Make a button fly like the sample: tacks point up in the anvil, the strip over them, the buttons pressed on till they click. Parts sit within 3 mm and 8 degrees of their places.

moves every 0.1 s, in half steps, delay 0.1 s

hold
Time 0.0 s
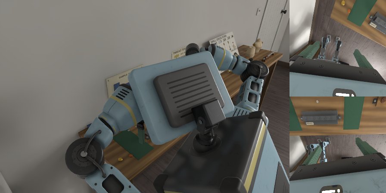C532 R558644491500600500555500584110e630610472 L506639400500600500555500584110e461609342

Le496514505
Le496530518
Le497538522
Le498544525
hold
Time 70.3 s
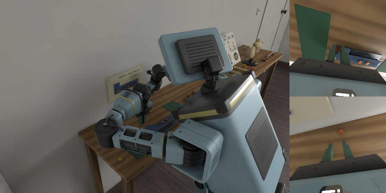C532 R506691555475594525570500571030e594647560 L498689476500600500570500571015e462645408

R490538524 L590512514
R495524503 L567516509
R498508499 L536516505
L516512503
hold
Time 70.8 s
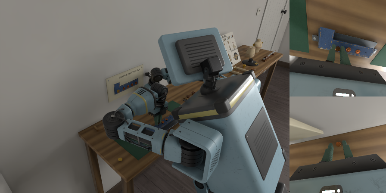C532 R503699563473592528570499571030e594651560 L519692479500600500570500571015e467647421

R501500498
hold
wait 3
R500508500 L498504499
R499514502 L498508499
R499518502 L498512499
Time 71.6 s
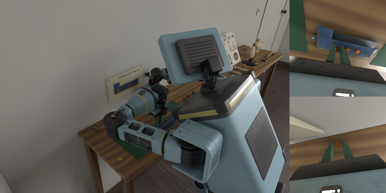C532 R503699563473592528570500571030e594652560 L519693479500600500570500571015e468647421

R499516502 L500512500
R499510502 L500508500
R500504500
hold
hold
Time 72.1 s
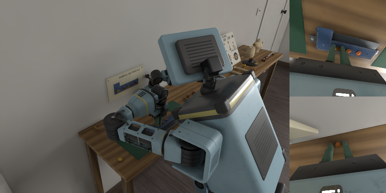C532 R503702563473592528570500571030e594653559 L519695479500600500571500571015e468648421

R499500502500500500470
hold
R500500500
hold
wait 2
L500502500500500500510
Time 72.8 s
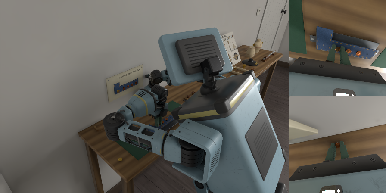C532 R503702563473592528570500571016e594653559 L519695479500600500571500571015e468648421

L500502500500500500507
hold
hold
L500494500
L503484499
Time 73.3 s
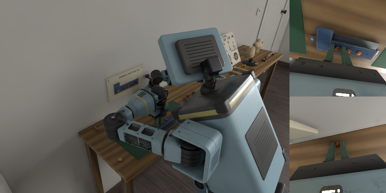C532 R503702564473592528570500571016e594653560 L519695479500600500571500571022e468649421

L503482499
hold
L500498500
L500500500500500500478
hold
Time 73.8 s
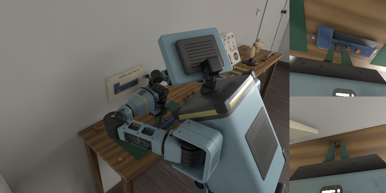C532 R503702564473592528570500571016e594653560 L519692478500600500571500571022e468647421

hold
hold
hold
L500506500
L500512500
L500516500
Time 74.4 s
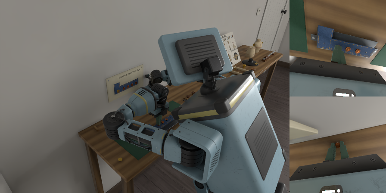C532 R503702564473592528570500571016e594653560 L519693478500600500571500571000e468647421

L500518500
L499524497
L498528499
hold
hold
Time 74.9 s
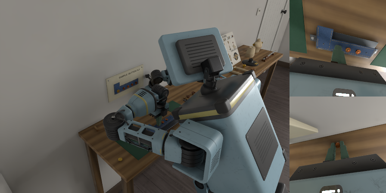C532 R503702563472592528570500571016e594653559 L520693479500600501571499571000e467648421

L498514499
R499498502 L497498497
R500486500 L491488489
R502470494 L480482477500500500534
R512450475 L458482453
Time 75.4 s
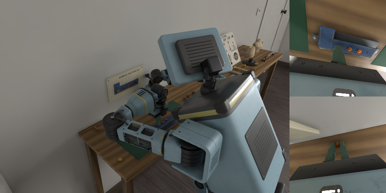C532 R503700563473592528570500571016e594653560 L518692477500600500571500571000e467647420

R523440455e513468506 L440486432e467488412
R533450435e515470507 L431492421
R540466421 L429496420
R544484415 L429500420
R545492412 L428500418
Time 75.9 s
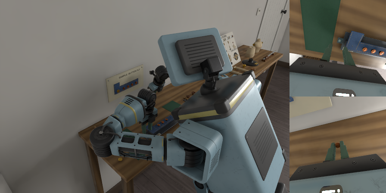C532 R511688547472592528570500571016e597647561 L501689458500600501571499571034e459646396

R546500410 L428500418e502496383
R546502410 L427500420e511494386
R546502410498500499500 L427504420e520498387
R546502410 L431510421e527500397
R546502410 L433524426
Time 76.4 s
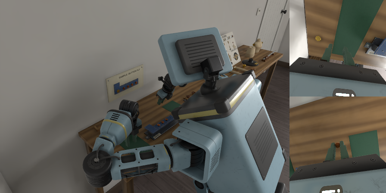C532 R524688523472592528570500571016e595647560 L480690435500600500571500571034e461646363

R545504412e456480481 L441538435
R544508415e454466481 L462542456
R540512422e451456476 L483536482
R530516447e462472480 L495520496
R516516469e475496486
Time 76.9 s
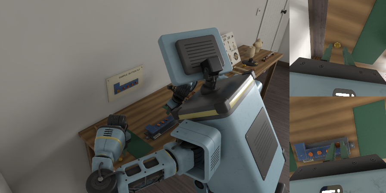C532 R535690500472592528570500571016e583641555 L469699423500600500571500571034e468648345

R507512485
hold
hold
R499500502
hold
hold
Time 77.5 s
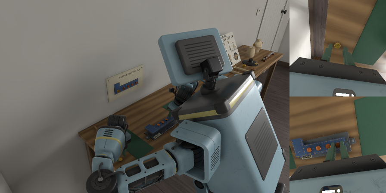C532 R537691497472592527570500571016e580640554 L469699423500600500571500571034e468649345

hold
R500502500 L498508499
R497506501 L497516501
R497510501 L497518501
R500512500 L497516501
L497510501
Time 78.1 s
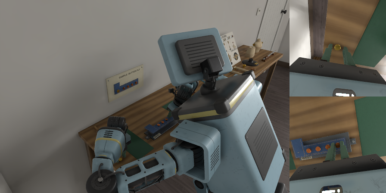C532 R536693497472592527570500571016e580641554 L469702423500600500571500571034e468649345

R500504500
L500502500
R500500500
hold
L500500500500500500466
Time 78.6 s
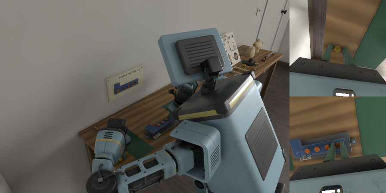C532 R537694497472592527570500571016e580642554 L469703423500600500571500571034e468650345

hold
hold
hold
hold
hold
R500500500500500500510
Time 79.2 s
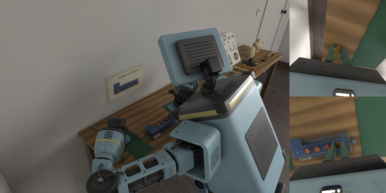C532 R537694497472592527570500571016e580642554 L469703423500600500571500571019e468650345

R500500500500500500507
hold
hold
R500500500499500497500
R500500500495500496500
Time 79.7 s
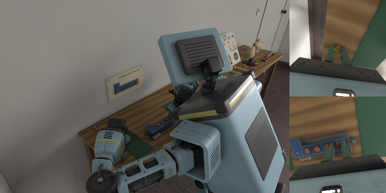C532 R537694497472592527570500571023e580642554 L469703423500600500571500571019e468650345

R500498500490500491500
R501496498486500485500
R501496498483500482500
R503496499480500479500
R503496499478500478500
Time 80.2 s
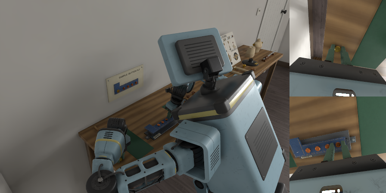C532 R537693497484598516570500571023e583643555 L469703423500600500571500571019e468650345

R501496498479500481500
R500496500484500484500
R500496500489500488500
R501498498494500494500
hold
